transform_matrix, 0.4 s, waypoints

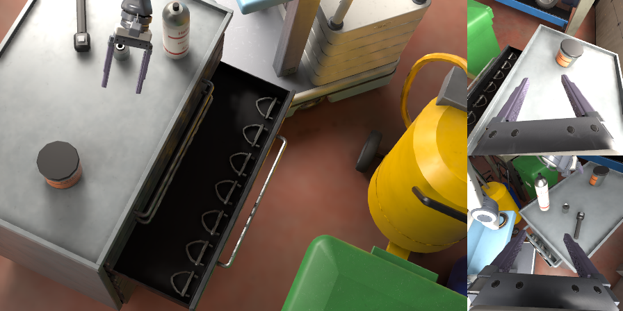R 618 -11 535, -12 73 -67, 99 0 -17, 80. L 740 431 400, 46 62 -63, 88 -39 25, 68. Camera 857 1172 1999, -18 -29 -94, -93 35 7
right matrix: 0.125 0.985 -0.117 0.618 0.683 0.000 0.730 -0.011 0.719 -0.171 -0.673 0.535; gripper: 0.080
left matrix: 0.091 0.884 0.459 0.740 0.677 -0.392 0.622 0.431 0.730 0.254 -0.634 0.400; gripper: 0.068

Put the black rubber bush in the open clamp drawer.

right matrix: 0.125 0.985 -0.118 0.618 0.683 0.001 0.731 -0.011 0.720 -0.171 -0.673 0.535
left matrix: 0.313 0.810 0.496 0.707 0.485 -0.586 0.649 0.288 0.816 0.037 -0.576 0.347
